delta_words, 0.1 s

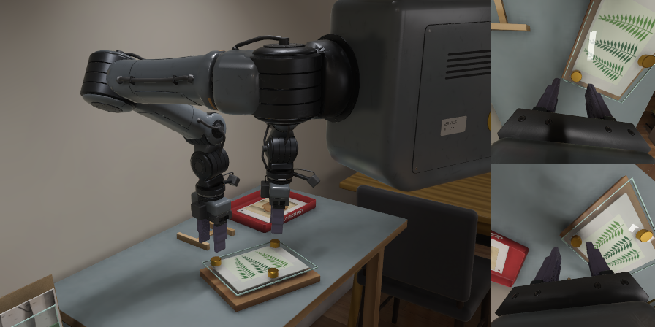R 72 578 1225, -5 100 4, -1 4 -100, 49. L -91 576 1126, -2 100 6, 68 6 -73, 49. Base. Camera 682, 0 32 95, 100 1 0

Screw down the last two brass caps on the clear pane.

R right 8 up 24 away 6 tipaway 3 ccw 5 tipleft 4 open 10 L left 11 up 24 near 4 tipaway 6 ccw 5 tipleft 1 open 10
